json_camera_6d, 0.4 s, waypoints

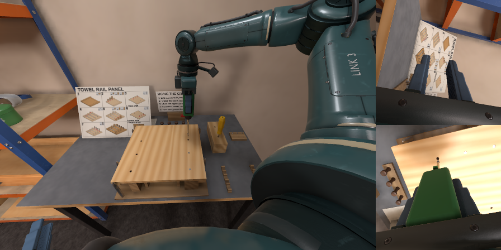R 0 -74 497, -1 79 61, 6 61 -79, 42. L -394 278 343, -51 -52 69, -2 -79 -61, 26. Base. Head -32 38. Camera 542, 0 -79 -62
{"right": {"position": [0.000, -0.074, 0.497], "rotation": [0.998, -0.031, 0.049, 0.058, 0.611, -0.789], "gripper": 0.042}, "left": {"position": [-0.394, 0.278, 0.343], "rotation": [-0.858, 0.326, -0.396, -0.019, -0.792, -0.610], "gripper": 0.026}, "base": [0.000, 0.000, 0.000], "head": [-0.559, 0.665]}

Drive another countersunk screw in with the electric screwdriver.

{"right": {"position": [0.000, -0.068, 0.504], "rotation": [0.998, -0.031, 0.049, 0.057, 0.611, -0.789], "gripper": 0.032}, "left": {"position": [-0.394, 0.278, 0.343], "rotation": [-0.858, 0.326, -0.396, -0.019, -0.792, -0.610], "gripper": 0.026}, "base": [0.000, 0.000, 0.000], "head": [-0.559, 0.665]}
